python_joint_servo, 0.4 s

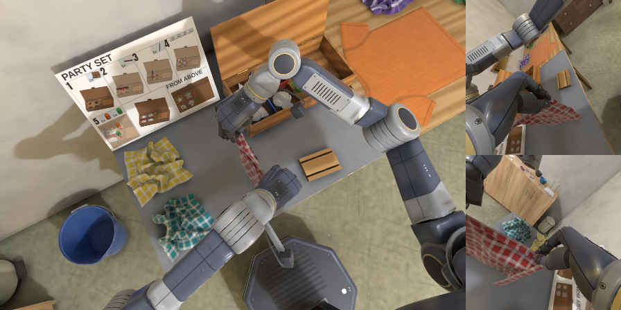R joints 8 92 -61 47 109 -86 -53, 560 49 253, -3 14 -99, -10 98 14, 0, tips 17 38 126, 25 49 125, 8 48 126, -10 43 56, -22 42 51. L joints 42 92 -62 115 100 -68 -5, 379 16 253, 16 -11 -98, -18 97 -14, 0, tips 15 -41 125, 24 -51 126, 7 -50 127, -10 -43 56, -22 -42 51. Torso joints 484. Base. Camera 303 173 946, 29 -14 -95, -47 -88 -1
right.servo_j([0.135, 1.605, -1.072, 0.817, 1.906, -1.507, -0.931])
right.gripper.move(0.000)
right.move_thumb(0.017, 0.038, 0.126)
right.move_index(0.025, 0.049, 0.125)
right.move_middle(0.008, 0.048, 0.126)
right.move_ring(-0.010, 0.043, 0.056)
right.move_little(-0.022, 0.042, 0.051)
left.servo_j([0.736, 1.610, -1.088, 2.011, 1.741, -1.195, -0.091])
left.gripper.move(0.000)
left.move_thumb(0.015, -0.041, 0.125)
left.move_index(0.024, -0.051, 0.126)
left.move_middle(0.007, -0.050, 0.127)
left.move_ring(-0.010, -0.043, 0.056)
left.move_little(-0.022, -0.042, 0.051)
torso.move(0.484)
base.move(0.000, 0.000, 0.000)

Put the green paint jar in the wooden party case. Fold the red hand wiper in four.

right.servo_j([0.126, 1.609, -1.072, 0.795, 1.899, -1.504, -0.944])
right.move_thumb(0.017, 0.057, 0.118)
right.move_index(0.022, 0.040, 0.122)
right.move_middle(0.006, 0.040, 0.122)
left.servo_j([0.738, 1.611, -1.089, 2.018, 1.739, -1.193, -0.084])
left.move_thumb(0.017, -0.059, 0.119)
left.move_index(0.021, -0.041, 0.123)
left.move_middle(0.005, -0.041, 0.122)
left.move_little(-0.021, -0.042, 0.051)
